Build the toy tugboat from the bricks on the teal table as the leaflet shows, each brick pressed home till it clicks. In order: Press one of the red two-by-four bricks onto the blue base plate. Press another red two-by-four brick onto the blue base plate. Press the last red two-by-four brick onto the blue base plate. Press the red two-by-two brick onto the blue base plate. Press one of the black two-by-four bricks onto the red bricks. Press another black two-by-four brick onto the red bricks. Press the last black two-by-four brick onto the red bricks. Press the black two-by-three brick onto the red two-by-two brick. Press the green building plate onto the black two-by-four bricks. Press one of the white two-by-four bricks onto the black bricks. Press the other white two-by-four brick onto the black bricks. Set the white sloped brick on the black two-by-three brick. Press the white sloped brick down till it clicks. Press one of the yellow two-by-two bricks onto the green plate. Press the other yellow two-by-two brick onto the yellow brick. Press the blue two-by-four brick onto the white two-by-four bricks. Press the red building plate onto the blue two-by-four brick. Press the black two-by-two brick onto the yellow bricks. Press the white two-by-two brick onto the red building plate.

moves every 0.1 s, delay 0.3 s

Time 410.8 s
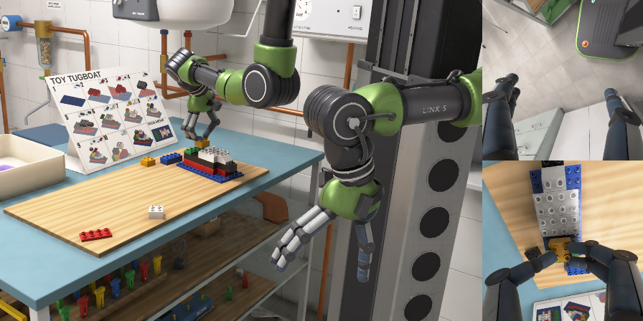C519 R476608606504600498432501427014t500484629i512515631m488515631e519550530 L536597416473596492592528526126t500575645i512426647m488426647e615523440

R501506498
R500506499
R500506500
R501504500
R501503499
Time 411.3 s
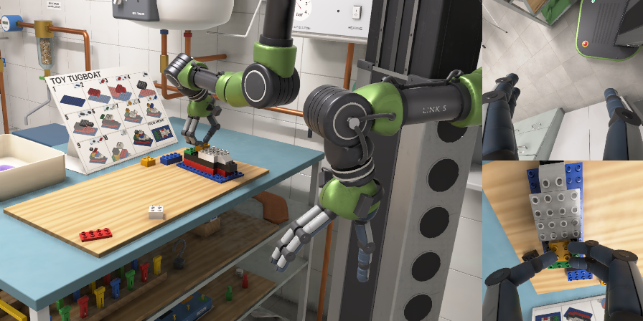C519 R476611606504600498432501427014t500484629i512515631m488515631e519550530 L536597416473596492592528526126t500575645i512426647m488426647e615523440

R501504499
R500508499
R500512499
R500515499
R500513499
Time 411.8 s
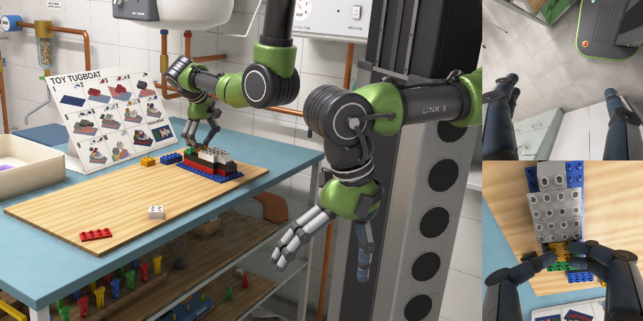C519 R476612606504600498432501427014t500484629i512515631m488515630e519550530 L536597416473596492592528526126t500575645i512426647m488426647e615523440

R500513499499500500500t500510495i500492496m500492497
hold
hold
hold
R500507499t500505498i500496499m500496499
R500503499t500500501i500499500m500499500
